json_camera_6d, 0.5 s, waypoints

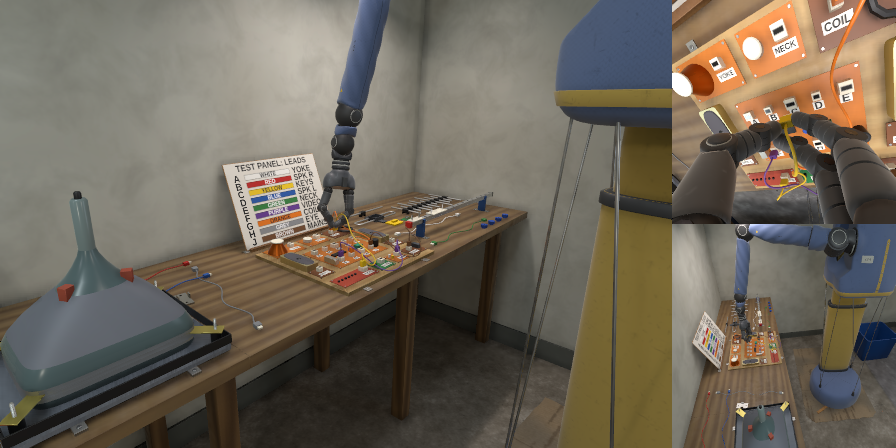R -1 -4 1409, -9 99 8, 92 5 40, 0, tips 0 -14 175, 15 18 179, -15 -4 173. Base. Camera 1232, 0 -96 -29
{"arm": {"position": [-0.001, -0.004, 1.409], "rotation": [-0.393, -0.106, 0.913, 0.915, 0.050, 0.399], "gripper": 0.000, "thumb": [0.000, -0.014, 0.175], "index": [0.015, 0.018, 0.179], "middle": [-0.015, -0.004, 0.173]}, "base": [0.000, 0.000, 0.000]}

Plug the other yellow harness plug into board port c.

{"arm": {"position": [-0.006, 0.026, 1.421], "rotation": [-0.359, -0.096, 0.928, 0.931, 0.031, 0.363], "gripper": 0.000, "thumb": [0.000, 0.005, 0.167], "index": [0.015, -0.012, 0.164], "middle": [-0.015, -0.011, 0.169]}, "base": [0.000, 0.000, 0.000]}
